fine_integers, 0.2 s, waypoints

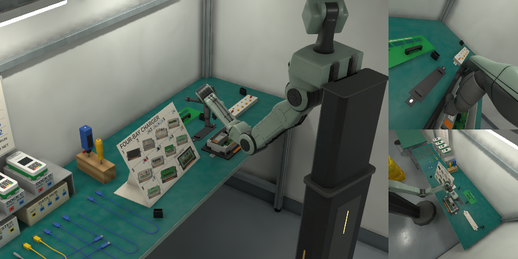R 726 -96 94, 0 -3 -100, 48 -88 2, 32, tips 22 22 132, 21 93 138, 8 53 89, -13 49 80. Base. Camera -993 1283 1428, 68 -50 -53, -59 -81 0
72644,-9562,9438,30176,7761,-170,3223,2168,2153,13227,2053,9299,13825,771,5274,8934,-1345,4874,7966,0,0,0

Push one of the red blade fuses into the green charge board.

72659,-9573,9422,30197,7725,-186,2295,2227,2681,12923,2257,8397,13073,769,5297,8905,-1350,4914,7912,1336,-26,-396
